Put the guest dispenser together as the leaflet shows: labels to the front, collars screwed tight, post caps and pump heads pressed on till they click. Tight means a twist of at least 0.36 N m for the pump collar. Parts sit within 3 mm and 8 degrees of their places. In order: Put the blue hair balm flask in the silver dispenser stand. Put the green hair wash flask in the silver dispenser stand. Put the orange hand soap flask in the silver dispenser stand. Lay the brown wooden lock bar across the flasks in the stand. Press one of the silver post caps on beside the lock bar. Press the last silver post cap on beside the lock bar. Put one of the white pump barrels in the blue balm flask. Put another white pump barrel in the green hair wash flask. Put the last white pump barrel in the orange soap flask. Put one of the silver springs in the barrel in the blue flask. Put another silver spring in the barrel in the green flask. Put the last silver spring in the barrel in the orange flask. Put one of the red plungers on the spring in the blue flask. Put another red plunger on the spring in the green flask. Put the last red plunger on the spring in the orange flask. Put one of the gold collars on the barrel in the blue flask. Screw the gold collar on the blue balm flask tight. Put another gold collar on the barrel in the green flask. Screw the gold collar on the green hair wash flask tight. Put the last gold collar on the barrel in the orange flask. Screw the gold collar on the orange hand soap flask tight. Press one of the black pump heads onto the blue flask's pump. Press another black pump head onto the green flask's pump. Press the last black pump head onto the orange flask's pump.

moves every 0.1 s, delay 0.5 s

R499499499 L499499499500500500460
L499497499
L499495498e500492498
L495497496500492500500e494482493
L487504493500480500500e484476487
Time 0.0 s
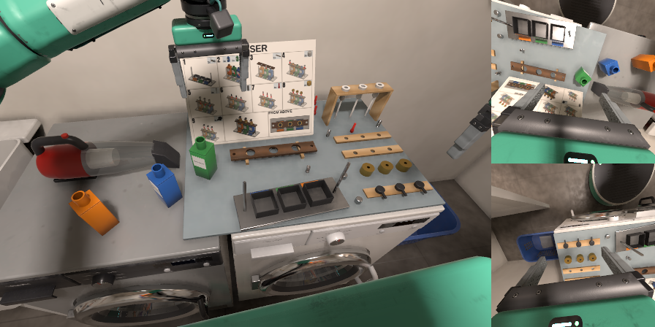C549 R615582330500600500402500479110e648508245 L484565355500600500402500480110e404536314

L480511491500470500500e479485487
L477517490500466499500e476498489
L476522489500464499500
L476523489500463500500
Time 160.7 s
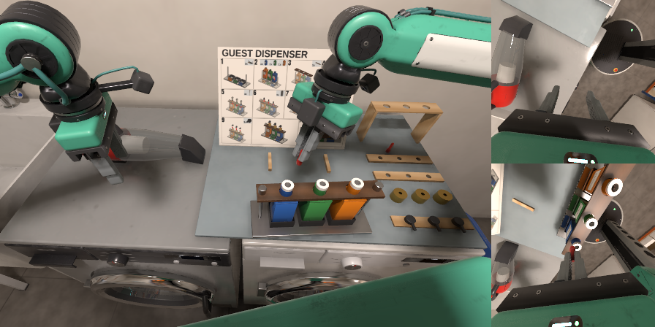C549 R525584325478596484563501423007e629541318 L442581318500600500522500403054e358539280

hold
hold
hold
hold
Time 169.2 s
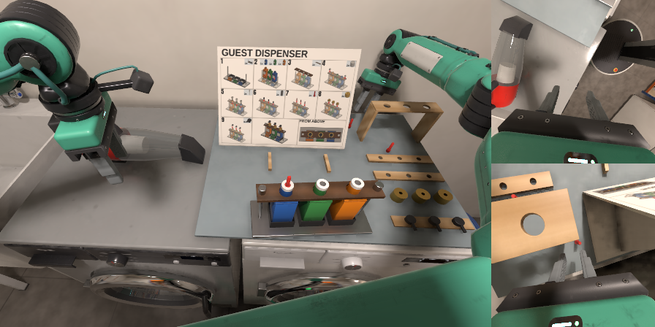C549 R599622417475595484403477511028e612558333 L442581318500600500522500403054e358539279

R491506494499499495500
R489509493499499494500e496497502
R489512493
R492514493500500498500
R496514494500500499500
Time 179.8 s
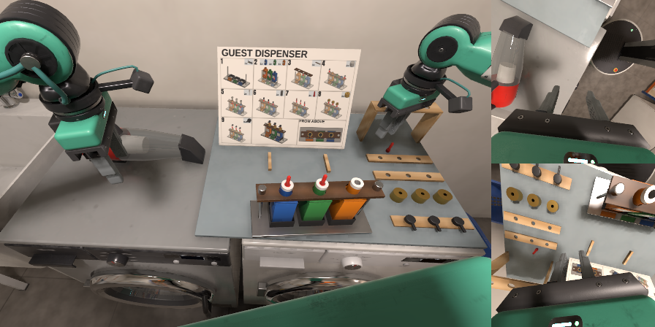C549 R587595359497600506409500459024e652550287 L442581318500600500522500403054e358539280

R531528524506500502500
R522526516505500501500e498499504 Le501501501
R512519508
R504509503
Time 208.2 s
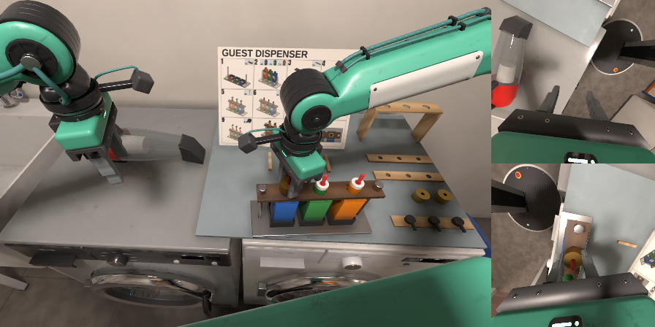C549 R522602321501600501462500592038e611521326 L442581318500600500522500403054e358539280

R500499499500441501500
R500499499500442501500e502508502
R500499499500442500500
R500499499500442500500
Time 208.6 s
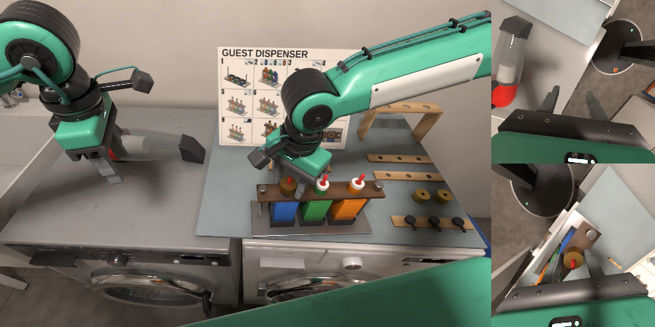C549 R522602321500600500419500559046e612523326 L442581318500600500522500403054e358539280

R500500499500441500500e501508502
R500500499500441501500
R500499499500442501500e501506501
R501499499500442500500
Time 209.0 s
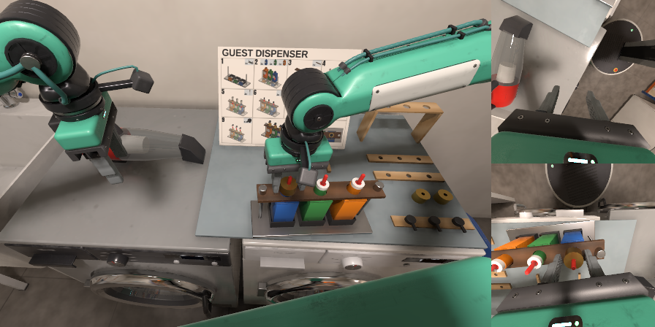C549 R523602321500600500402500478046e613527327 L442581318500600500522500403054e358539279

R501500498500441500500
R500500498500441501500e499508502
R500499499500442501500
R500499499500442501500e500505501
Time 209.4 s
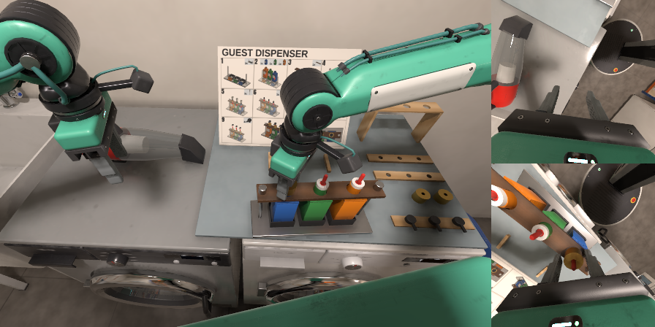C549 R522601321500600500453500412046e613530328 L442581318500600500522500403054e358539279

R500500499500442500500
R500499499501441501500e499505501
R500499499500441501500
R500499499500442501500
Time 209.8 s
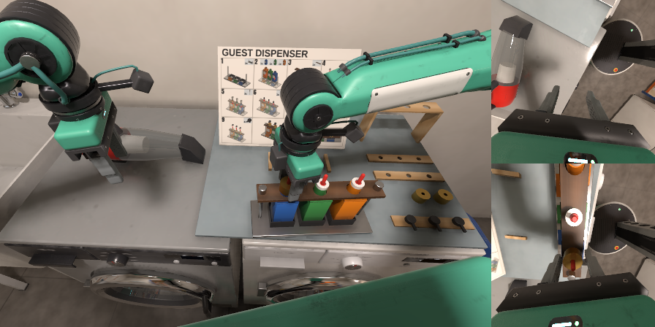C549 R523602321500600500535500406046e614533328 L442581318500600500522500403054e358539279

R500500499500446500500e501505502
R500500499500465500500
hold
R500499499500498500500
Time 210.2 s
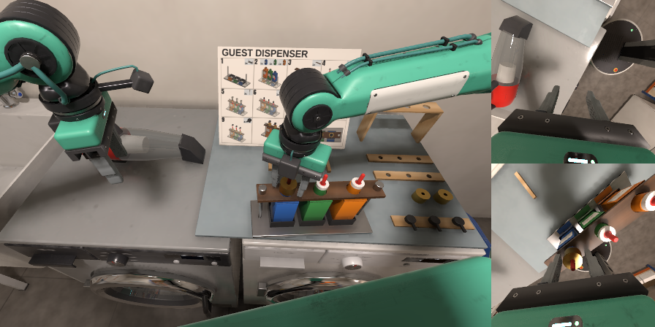C549 R522602321500600500594500465046e614535329 L442581318500600500522500403054e358539279

hold
hold
R500499499500500500460
R500499499500500500460
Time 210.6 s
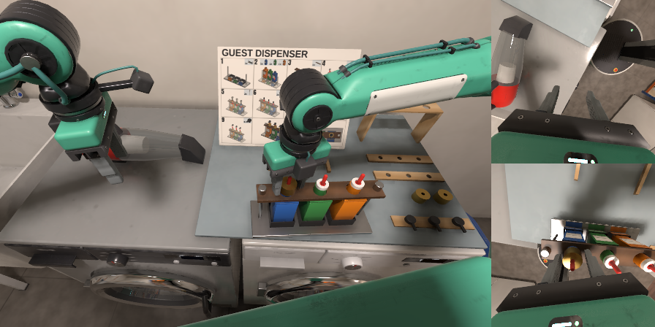C549 R522602321500600500593500536046e614537329 L442581318500600500522500403054e358539279

R500500499500500500460
R500500499500500500490
R500500499501504500490
R500501499501524500490
R500502499500545500500e500499500
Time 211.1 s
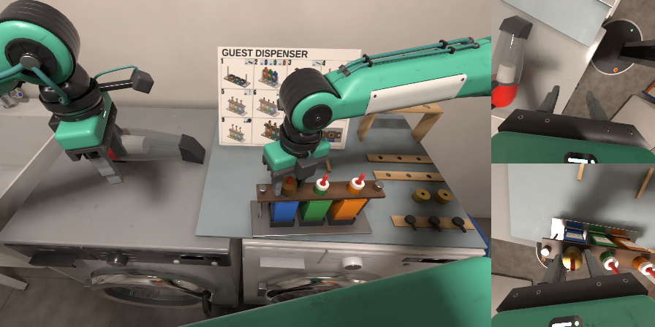C549 R522602321500600500593500538045e614537329 L442581318500600500522500403054e358539279

R500502499500557500500
R501502499501559500500e498496499
R501502499501559499500
R501502499500559499500e498494499
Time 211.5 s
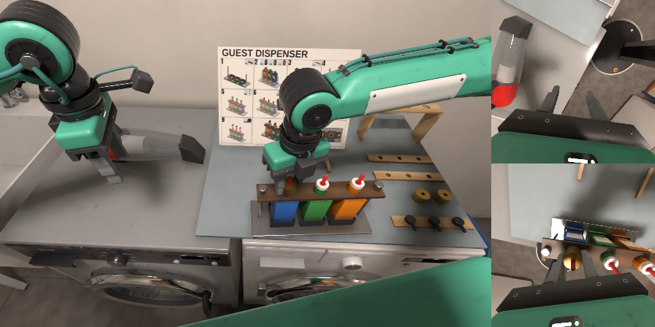C549 R522602321501600500593499536033e614537330 L442581318500600500522500403054e358539280

R501502499500559499500
R501502499500559499500
R501502499500559499500e497493500
R501502499500559498500
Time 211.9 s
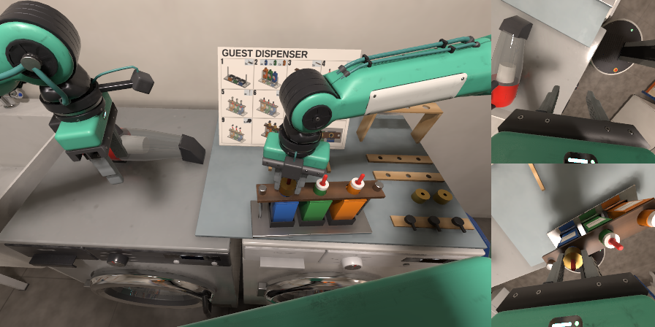C549 R522602321500600500593500464033e614536329 L442581318500600500522500403054e358539280

R501502498500559498500
R502502498499559498500e497494500
R502502498499559499500
R501502498499559499500
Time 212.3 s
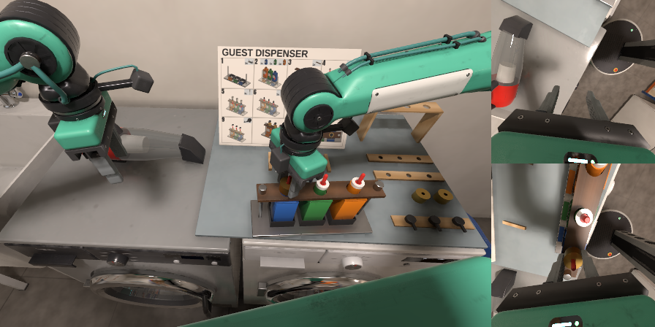C549 R522601321499600500534500406033e614533329 L442581318500600500522500403054e358539280

R501502498499559499500e496493500
R501502498499559499500
R501502498499559499500
R501502498499559499500e496494500
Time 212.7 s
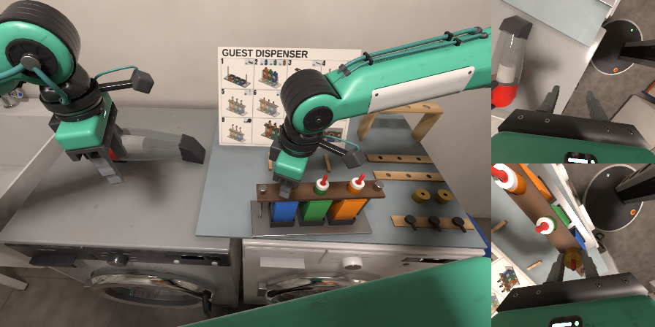C549 R522602321499600501451500413033e614530328 L442581318500600500522500403054e358539280

R501502498499559499500
R501502498499560499500
R501502498499559499500e497493500
R501502498499555500500
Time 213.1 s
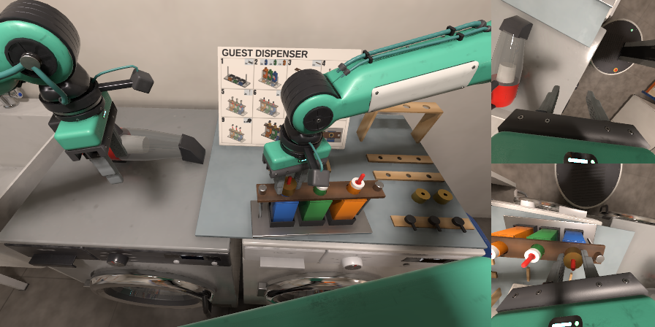C549 R522602321499600501402500479033e613527327 L442581318500600500522500403054e358539280

R501502498499535500500
R501502498499514500500
hold
hold
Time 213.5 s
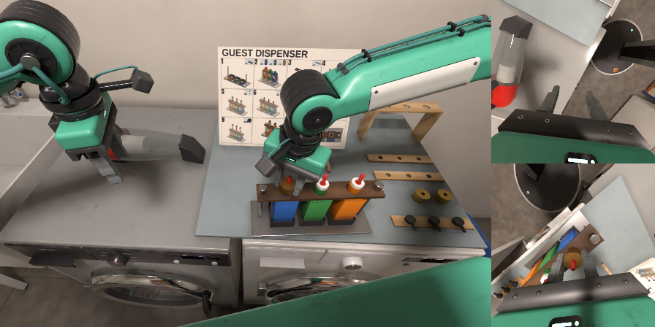C549 R522602321500600501420499560033e612524327 L442581318500600500522500403054e358539280

R501501499499500500514
R501500499499496500513
R500499499499477500500e500502501
R500498498499456500500
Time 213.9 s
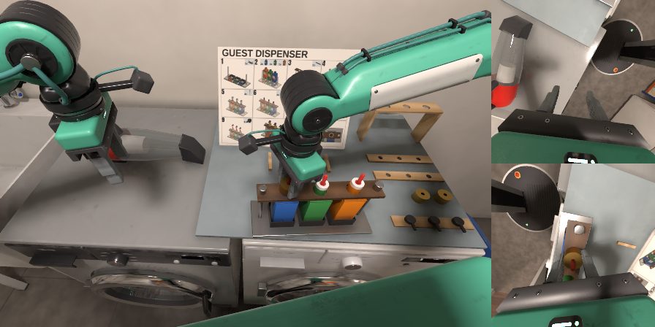C549 R522602321500600501461499592033e612522326 L442581318500600500522500403054e358539280

R500499498500445500500
R501500499500443500500e502507502
R501500499500442500500
R500499499500442500500
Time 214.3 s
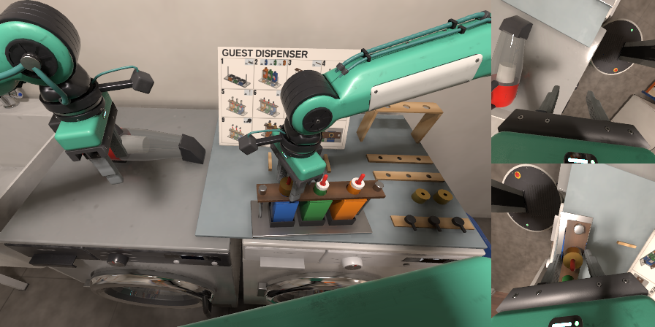C549 R522602321500600501459499591046e612522326 L442581318500600500522500403054e358539280

R500499499500442501500e501509502
R500500499499442501500
R500500498500442500500
R500500499500443500500e499508503
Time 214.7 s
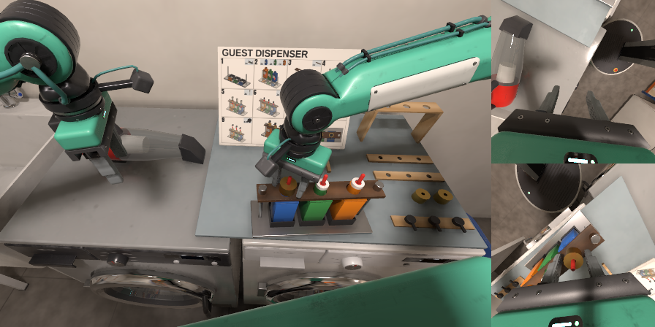C549 R522602321500600500409500542046e612525327 L442581318500600500522500403054e358539279

R500499499500443500500
R500499499500442501500e500505501
R500499499500442501500
R500499499500442500500
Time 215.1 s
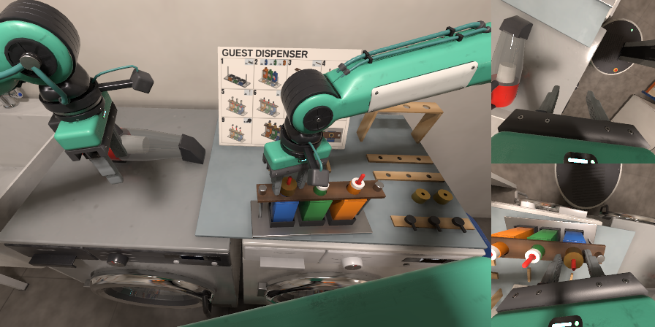C549 R522602321500600500409500460046e613528328 L442581318500600500522500403054e358539279

R500500499500443500500e501506502
R500500499500443501500
R501499499500442501500
R501499499500442500500e500506502
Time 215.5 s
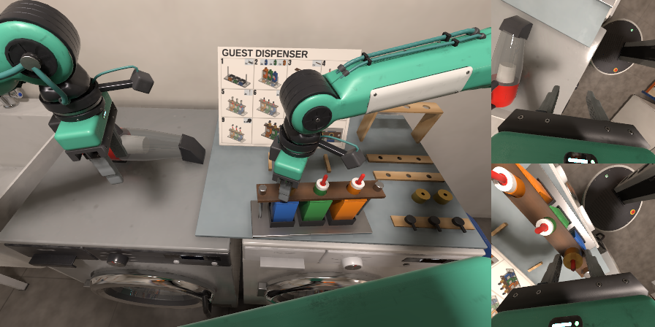C549 R522602321500600500469500405046e614531328 L442581318500600500522500403054e358539279

R500500499500442500500
R499500499500442501500e501503501
R500499499500442501500
R500499498500443501500
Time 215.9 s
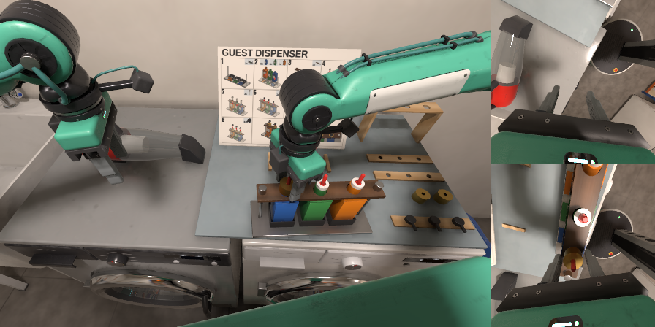C549 R522602321500600500550500414046e614534329 L442581318500600500522500403054e358539279

R500499498500443501500
R500500499500442501500e500505501
R500499499500442501500
R500499499500446500500
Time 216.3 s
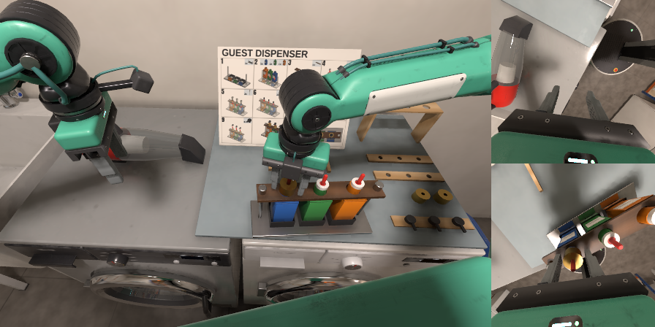C549 R522602321500600500598500481046e614536329 L442581318500600500522500403054e358539279

R501500499500466500500
hold
R500499499500498500500
hold
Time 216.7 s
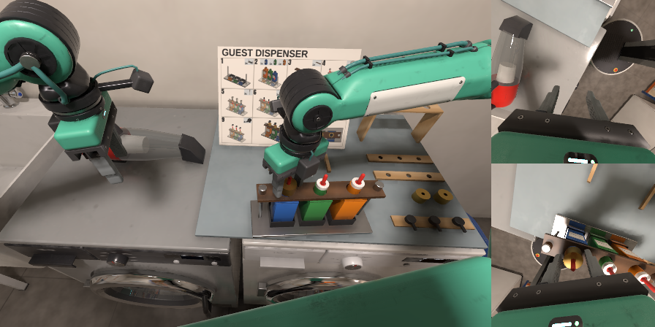C549 R522602321500600500580500560046e614538330 L442581318500600500522500403054e358539279

hold
R500500499501500500460
R500500499501500500460
R500499499500500500462
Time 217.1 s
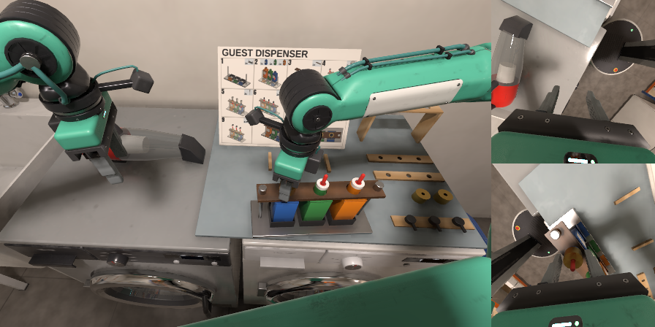C549 R522602321500600500540500592046e614540330 L442581318500600500522500403054e358539279

hold
R500500499500504500500
R501501498500524500500e501496499
R501502498500546500500
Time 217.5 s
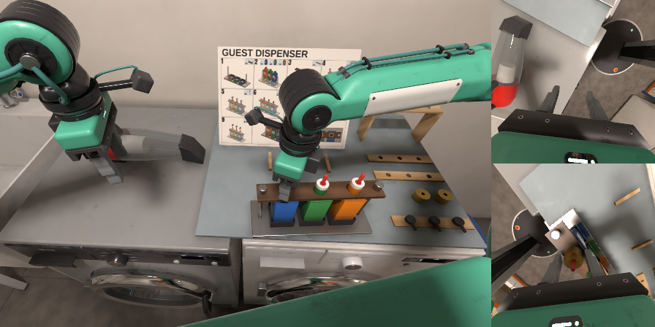C549 R522602321500600500540500592038e614540330 L442581318500600500522500403054e358539279

R501502498500556500500
R501503499500558499500e499496500
R501503499500559499500
R501502498500560499500
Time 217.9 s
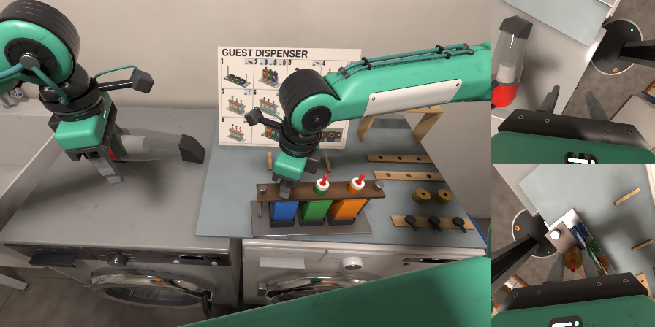C549 R522602321500600500541500591033e614540330 L442581318500600500522500403054e358539279

R501502498500560499500e499495500
R501502499500559499500
R501502498500558498500
R501502498499559498500e498494501
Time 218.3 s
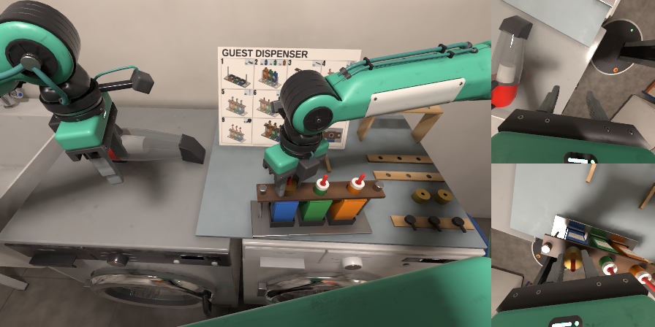C549 R522602321500600500591500540033e615538330 L442581318500600500522500403054e358539280

R501502498499559499500
R501502498499559499500
R501502498499559499500e497494500
R501502498499559499500
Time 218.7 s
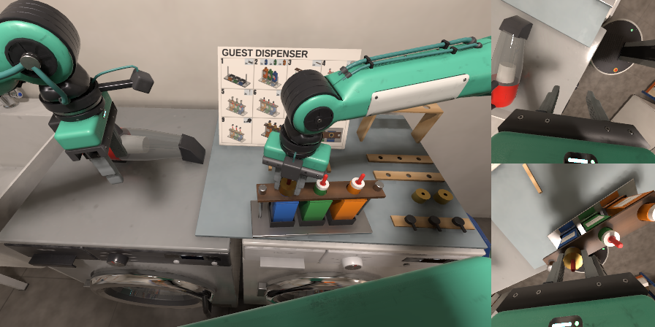C549 R522602321499600500590501457033e615536329 L442581318500600500522500403054e358539280

R501502498499559499500
R501502498499559499500e498497501
R501502498499559499500
R501502498499559499500e498493500
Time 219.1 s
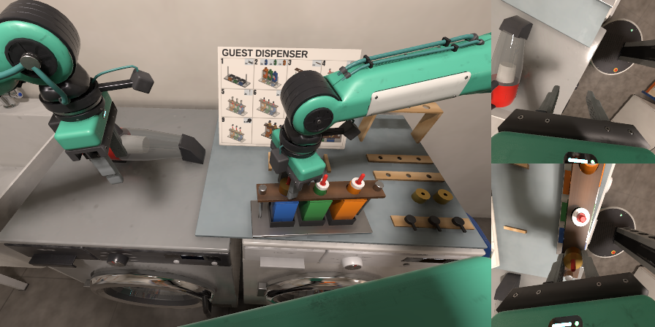C549 R522602321499600501527501404033e614534329 L442581318500600500522500403054e358539280

R501502498499559500500
R501502498499559500500
R501502498499559500500e498495499
R501502498499555500500
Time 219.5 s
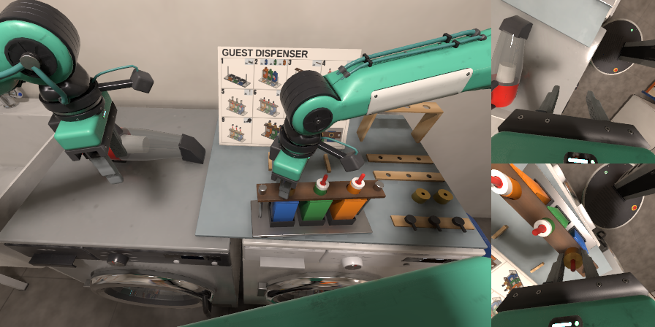C549 R522602321500600501446501416033e613531328 L442581318500600500522500403054e358539280

R501502498499536500500
hold
hold
hold
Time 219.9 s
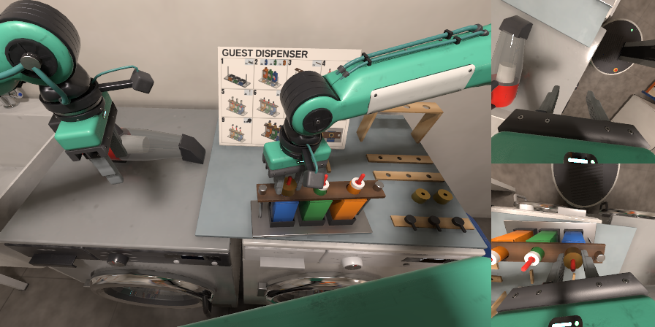C549 R522602321500600501401500486033e613529328 L442581318500600500522500403054e358539280

R501502498499507499500
R501502498499512499500
R502502498499510500500
hold
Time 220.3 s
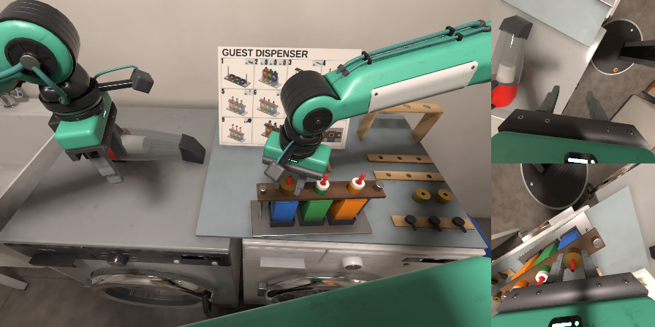C549 R522602321500600501407499537033e613527327 L442581318500600500522500403054e358539280

hold
hold
R501502498499502499517
hold
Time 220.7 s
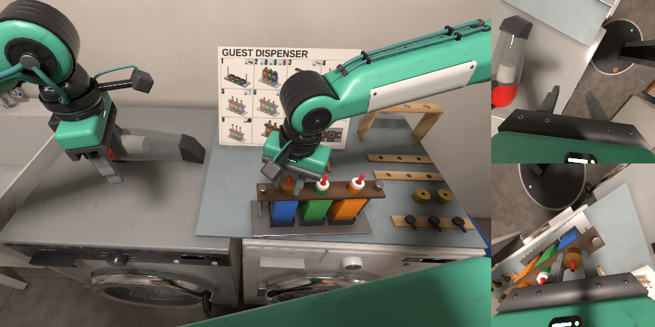C549 R522602321500600501410499543033e612526328 L442581318500600500522500403054e358539280

hold
hold
R500497499
R500495499
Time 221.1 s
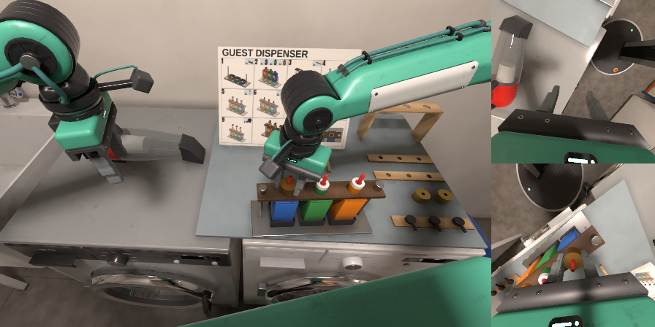C549 R522602321500600501411499546034e613527327 L442581318500600500522500403054e358539280

R500483500e502491496
R500466500e504483491
R505455500e511483486
R515452501e521486479
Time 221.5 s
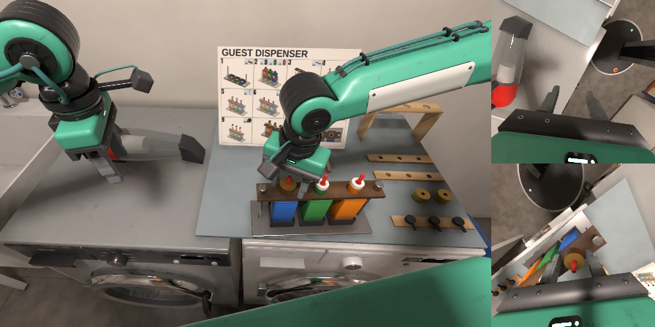C549 R522603321500600500412500547050e612527328 L442581318500600500522500403054e358539279

R524461503500491500500
R528475503500476501500
R534488504500465501500
R541495506500461500500
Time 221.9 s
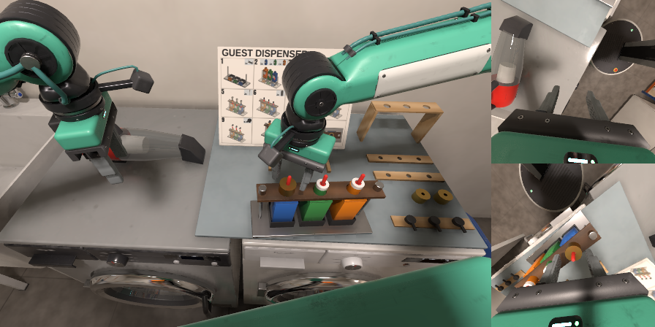C549 R523593321500600500412500547050e613523325 L442581318500600500522500403054e358539279

R547499506500461500500
R549501506500461500500e536527465
R550503506500461500500
R550506506501461499500
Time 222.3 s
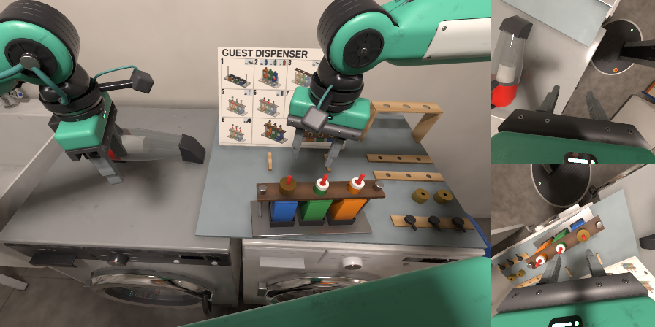C549 R533579323499600500403499526050e624521317 L442581318500600500522500403054e358539280

R550511506501462499500
R550515506500462500500
R549520506500462500500
R548524506501464499500
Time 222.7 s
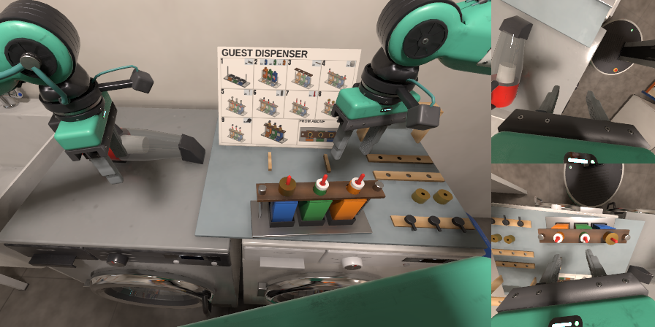C549 R552579326499600500405499470050e640533303 L442581318500600500522500403054e358539279

R546528506501466499500
R543532506501467499500
R542535505501468499500
R541535505501468499500
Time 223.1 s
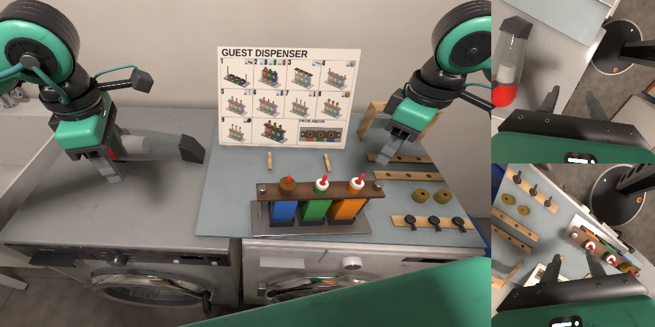C549 R573584329498600499435498424050e652546286 L442581318500600500522500403054e358539280

R541535505501469500500e503513473
R541536505501469500500e502513476
R540535505501469499500
R540534505501469499500
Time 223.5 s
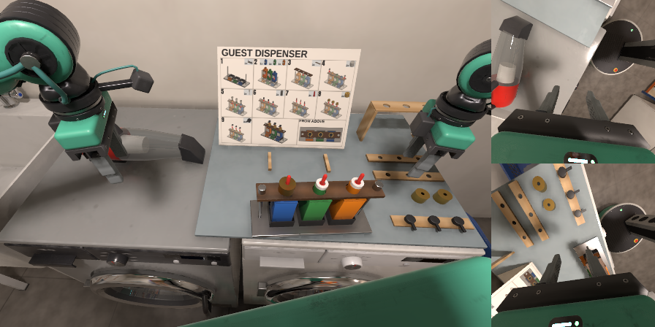C549 R592597332499600500480499402050e658556270 L442581318500600500522500403054e358539280

R532531504501475499500
R520527502501484500500
R509518500501492500500
R503509499
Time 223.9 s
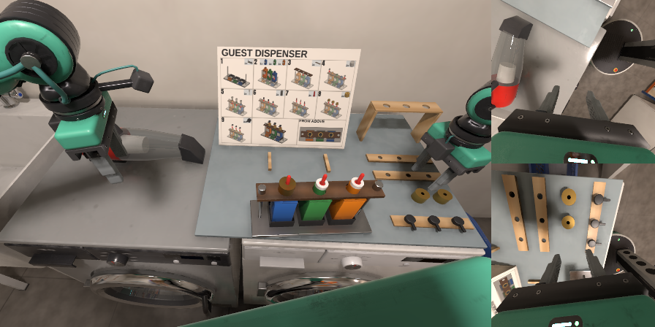C549 R610612335499600500525500403050e660562257 L442581318500600500522500403054e358539280

R500502499
R499500499500500499500
hold
hold
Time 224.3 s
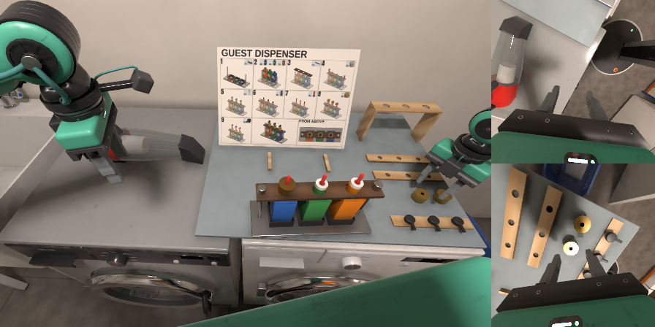C549 R621625337499600500553500415050e660563252 L442581318500600500522500403054e358539280

hold
hold
hold
hold
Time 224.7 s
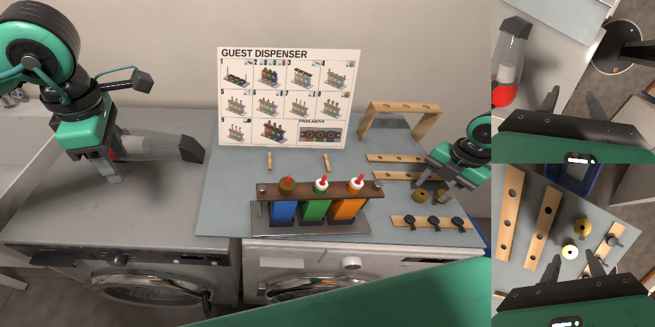C549 R622626337500600500555500416050e660563252 L442581318500600500522500403054e358539280

R498498499
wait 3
R497505501
R495512503
R496518502
R497521500
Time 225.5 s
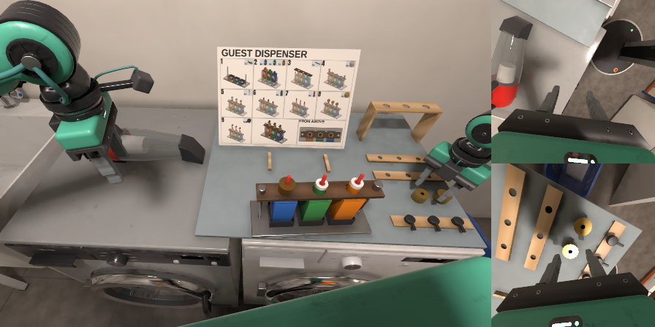C549 R621626337500600500555500416050e660563252 L442581318500600500522500403054e358539280

R499515499
R500507499
hold
hold
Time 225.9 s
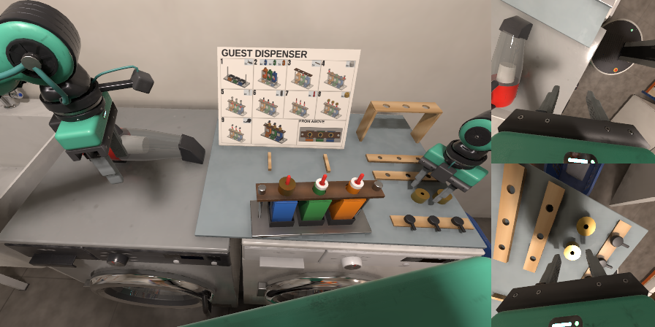C549 R620630338500600500555500416050e660562254 L442581318500600500522500403054e358539280

R499499499
hold
R499499499500500500474
hold
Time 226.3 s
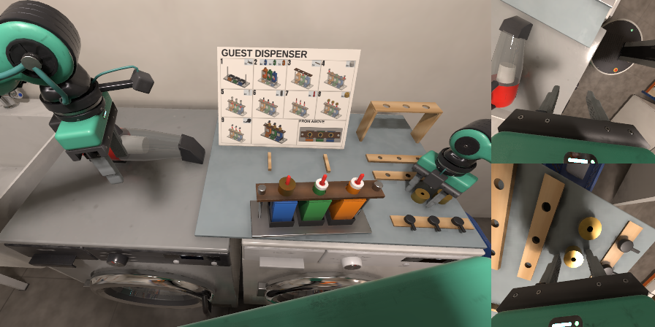C549 R620636338500600500555500416050e660561256 L442581318500600500522500403054e358539280

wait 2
R499498499
R499496499
R498491499501499500500e500503498
R489478497500493500500e500505499
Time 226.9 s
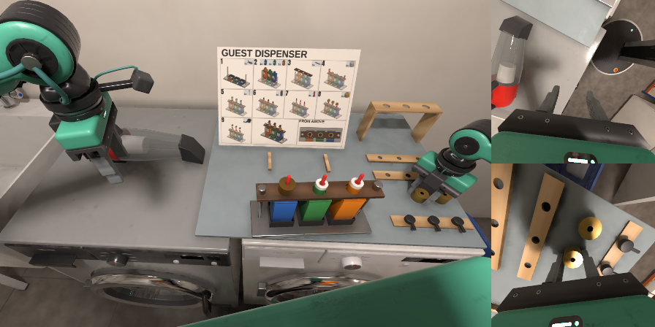C549 R620636338500600500554500416035e660561256 L442581318500600500522500403054e358539280

R479465495500485500500
R471458494500479500500
R468457493500477501500
R467457493500476501500
R467457493500475500500
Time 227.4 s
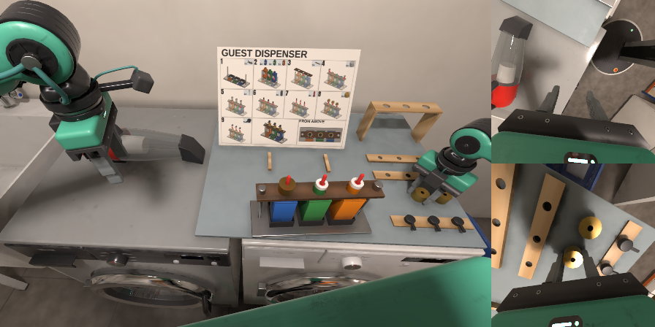C549 R620634338500600500555500416035e660562256 L442581318500600500522500403054e358539280

R466457493500475500500
R466457493499475500500
R466458493499475500500
R464459493500474501500
